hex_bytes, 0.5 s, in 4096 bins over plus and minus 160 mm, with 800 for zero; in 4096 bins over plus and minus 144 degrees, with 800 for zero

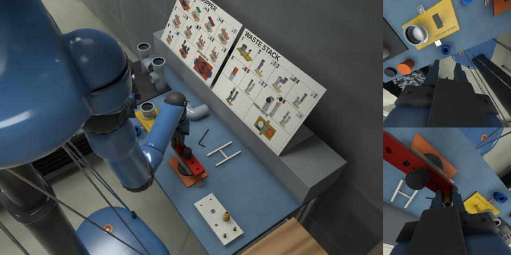R -57 1095 844, 0 100 0, -100 0 10, 26. L -241 1043 961, 0 100 0, -2 0 -100, 39. Base. Camera 1204, 0 77 64, 100 0 0

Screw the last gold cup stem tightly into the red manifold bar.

8007FF7AB80080080090780080080080080080096A800800800
